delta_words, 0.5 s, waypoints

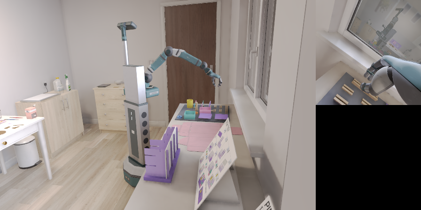R 553 433 2103, 9 99 8, 95 -7 -30, 18, tips 15 30 124, 21 64 125, 4 64 125. Base. Camera 669, -1 28 96, 100 5 0

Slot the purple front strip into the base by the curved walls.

R left 61 down 146 away 8 tipaway 0 close 1t500500500i500500500m500500500 B500500500
